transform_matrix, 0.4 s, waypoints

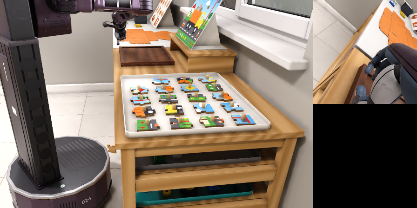R 469 89 789, 1 4 -100, 60 80 4, 13, tips 14 21 91, 14 57 92, 5 37 62, -8 34 53, -18 33 49. Base. Camera -445 -1206 1161, 62 65 -43, 73 -68 2
matrix: -0.798 0.603 0.009 0.469 0.602 0.797 0.043 0.089 0.018 0.039 -0.999 0.789; gripper: 0.013; thumb: 0.014 0.021 0.091; index: 0.014 0.057 0.092; middle: 0.005 0.037 0.062; ring: -0.008 0.034 0.053; little: -0.018 0.033 0.049
base: 0.000 0.000 0.000

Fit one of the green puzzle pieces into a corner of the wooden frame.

matrix: -0.798 0.602 0.010 0.454 0.602 0.797 0.043 0.034 0.018 0.040 -0.999 0.822; thumb: 0.014 0.022 0.091; ring: -0.008 0.034 0.055; little: -0.018 0.033 0.050
base: 0.000 0.000 0.001
